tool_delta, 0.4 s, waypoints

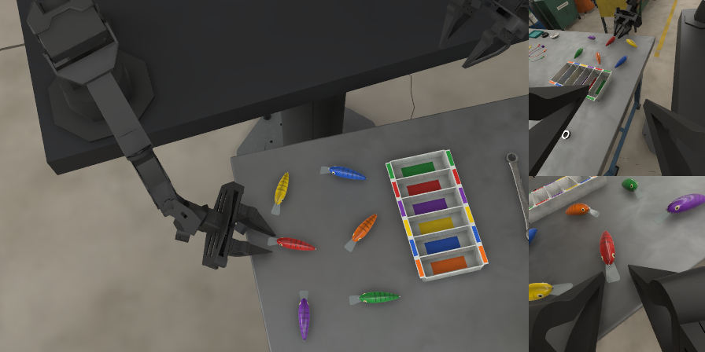R -65 1213 389, 77 62 -16, -20 -1 -98, 30. L 270 1056 671, -58 59 -56, -43 37 82, 66. Camera 1223, -5 92 39, 100 6 0

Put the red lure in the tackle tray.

R500500501500500500492 L500500500500500500500
